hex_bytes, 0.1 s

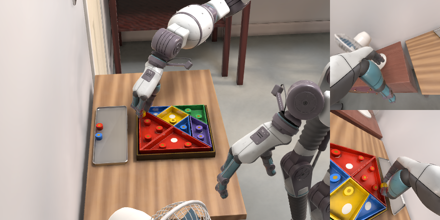R -93 1058 1383, -18 98 6, -56 -5 -83, 8, tips 21 37 153, 24 76 155, 9 55 83. L 189 885 875, 0 100 0, 91 0 40, 119, tips 21 13 152, 30 -130 154, 6 -130 154. Base. Camera 1132, -1 61 79, 100 1 0

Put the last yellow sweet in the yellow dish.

83A7837E48367E698FFFF800800800800800800800800800800800800800800800000800800800800800800800800800800800800
